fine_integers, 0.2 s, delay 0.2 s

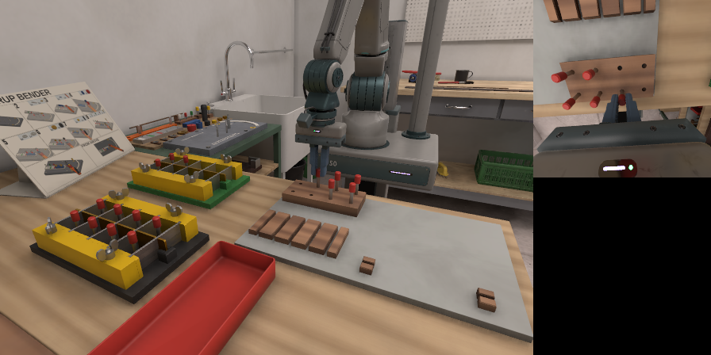R 364 -46 80, 0 0 -100, -1 -100 0, 13. Base. Camera 1043 167 371, -81 -43 -40, -46 89 -3
36371,-4630,7997,-31411,211,10,1265,0,0,0

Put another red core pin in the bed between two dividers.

36376,-4627,9290,-31411,216,8,41,1,1,3
